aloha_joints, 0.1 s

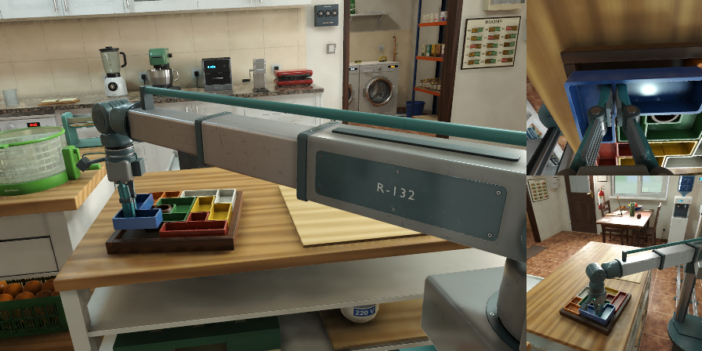R joints 45 92 189 189 0 -92 -37, 638 -597 79, 0 0 -100, -15 -99 0, 3. Torso joints 622. Base. Camera 403 307 453, -9 -94 -33, -99 12 -5
[0.794, 1.612, 0.189, 0.189, 0.002, -1.609, -0.648, 0.04, 0.622, 0.000, 0.000, 0.000]

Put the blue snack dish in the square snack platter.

[0.793, 1.595, 0.188, 0.188, 0.000, -1.588, -0.645, 0.00, 0.622, 0.000, 0.000, 0.000]
